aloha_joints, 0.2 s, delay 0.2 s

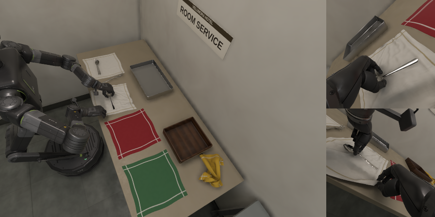R joints 77 50 -124 134 -5 -77 116, 369 -160 825, 25 8 -96, 97 -1 25, 0, tips 17 49 120, 23 59 126, 3 53 124, -13 51 122, -28 53 109. L joints 51 13 -73 97 16 -89 72, 470 -23 825, 0 0 -100, -100 0 0, 10, tips 15 -29 124, 15 -64 125, 7 -44 69, -10 -40 64, -22 -40 56. Torso joints 307. Base. Camera 403 -901 1875, 31 47 -82, 89 -45 8
[0.898, 0.228, -1.267, 1.695, 0.280, -1.545, 1.251, 0.10, 0.015, -0.029, 0.124, 0.015, -0.064, 0.125, 0.007, -0.044, 0.069, -0.010, -0.040, 0.064, -0.022, -0.040, 0.056, 1.336, 0.865, -2.167, 2.334, -0.096, -1.350, 2.018, 0.00, 0.017, 0.049, 0.120, 0.023, 0.059, 0.126, 0.003, 0.053, 0.124, -0.013, 0.051, 0.122, -0.028, 0.053, 0.109, 0.307, 0.000, 0.000, 0.000]

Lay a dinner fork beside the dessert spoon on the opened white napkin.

[0.932, 0.263, -1.239, 1.746, 0.343, -1.541, 1.176, 0.20, 0.015, -0.022, 0.124, 0.015, -0.072, 0.125, 0.006, -0.043, 0.072, -0.010, -0.040, 0.066, -0.021, -0.039, 0.060, 1.336, 0.864, -2.167, 2.334, -0.095, -1.350, 2.018, 0.00, 0.018, 0.067, 0.110, 0.020, 0.041, 0.118, 0.004, 0.048, 0.121, -0.013, 0.051, 0.122, -0.028, 0.053, 0.109, 0.307, 0.000, 0.000, 0.000]
